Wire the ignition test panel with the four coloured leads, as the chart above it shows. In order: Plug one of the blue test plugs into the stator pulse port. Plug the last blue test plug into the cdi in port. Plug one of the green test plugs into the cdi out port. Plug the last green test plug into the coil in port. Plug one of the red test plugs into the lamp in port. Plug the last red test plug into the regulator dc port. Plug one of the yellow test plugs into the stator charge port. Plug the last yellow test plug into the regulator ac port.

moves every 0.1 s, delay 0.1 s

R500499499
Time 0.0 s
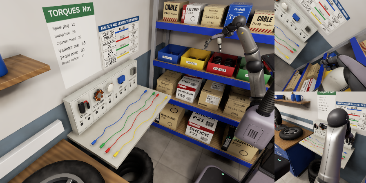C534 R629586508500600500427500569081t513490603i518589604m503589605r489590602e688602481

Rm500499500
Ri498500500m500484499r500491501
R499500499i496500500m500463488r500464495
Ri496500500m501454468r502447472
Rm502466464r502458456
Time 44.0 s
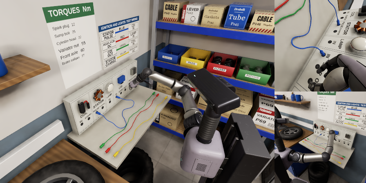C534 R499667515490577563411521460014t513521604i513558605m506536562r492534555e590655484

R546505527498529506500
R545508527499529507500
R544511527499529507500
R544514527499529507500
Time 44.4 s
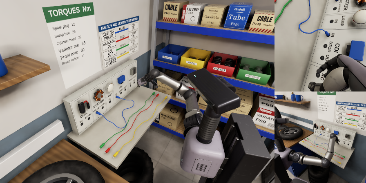C534 R516669525506578562401513492014t513521604i513558605m506536562r492534555e600663484

R542518527498529507500e523518494
R539522525498528506500
R535527523498527506500
R528529518499524505500
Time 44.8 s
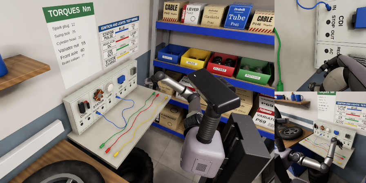C534 R531675534519581556404505527014t513521604i513558605m506536562r492534555e608669482

R520529513499520504500
R511525507500512503500
R505518503500506501500
R501511500
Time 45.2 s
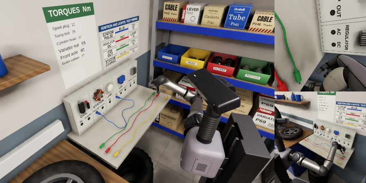C534 R540685539528583548413500550014t513521604i513558605m506536562r492534555e612673480

R500504499
hold
hold
R500503500
R501508501500501500500
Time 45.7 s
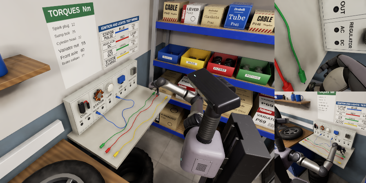C534 R540688540529583548414500551014t513521604i513558605m506536562r492534555e613674480

R501515502
R501519502
R501520501500501500500
R500517500
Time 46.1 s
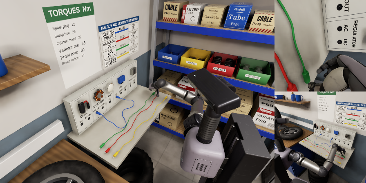C534 R541693540529583548415500552014t513521604i513558605m506536562r492534555e614674479

R500512499
R500507499t500503500i500497500
R500503500i500496500
Rt500503500i500496500
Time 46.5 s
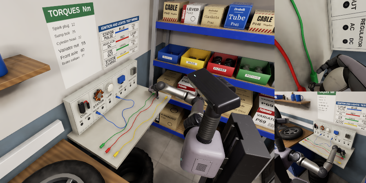C534 R541698541529583547415500552013t513521604i513558605m506536562r492534555e615675479

R500499501t500503500i500496500
Ri500496500
Rt500503500i500496500
Rt500503500i501496500
